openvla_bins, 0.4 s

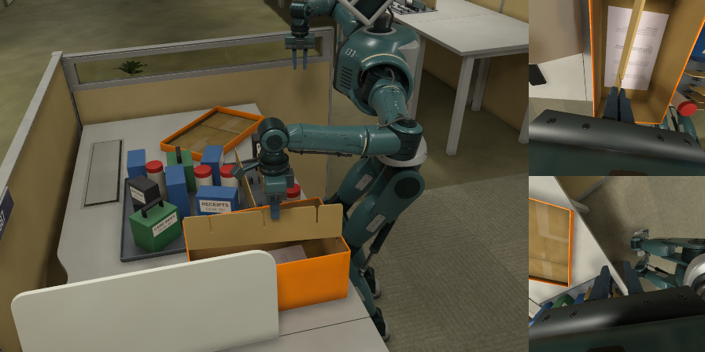R 136 -424 1848, 3 84 54, 100 0 -6, 26. L 25 87 1143, 3 84 54, -8 -54 84, 2. Base. Camera 949, -4 -85 -53

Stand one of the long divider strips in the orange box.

128 128 128 128 128 128 60 130 144 141 126 125 128 0 128 128 128
